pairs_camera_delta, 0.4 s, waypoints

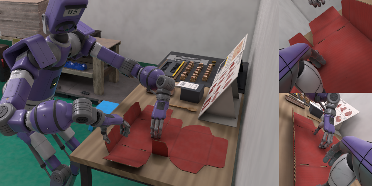R -96 173 1175, 15 83 54, 78 -43 46, 53, tips 15 14 124, 21 81 125, 4 82 125, -12 82 122. L 77 171 1381, -3 91 41, 25 -39 88, 89, tips 15 5 124, 21 -98 125, 4 -99 125, -12 -99 122. Base. Camera 764, 4 -90 -43

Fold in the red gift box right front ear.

R: position x=-16 y=-15 z=+27 rotation rx=+0.4 ry=+14.3 rz=+6.4 grip=-1 thumb thumb_x=+0 thumb_y=-1 thumb_z=+0 index index_x=+0 index_y=-2 index_z=+0 middle middle_x=+0 middle_y=-1 middle_z=+0 ring ring_x=+0 ring_y=-1 ring_z=+0 | L: position x=-2 y=+11 z=+8 rotation rx=+1.2 ry=+0.0 rz=+0.4 grip=-15 thumb thumb_x=+0 thumb_y=-6 thumb_z=+1 middle middle_x=+1 middle_y=+2 middle_z=+2 ring ring_x=+0 ring_y=+0 ring_z=+0 | base forward=+0 left=+0 turn_left=+0.0
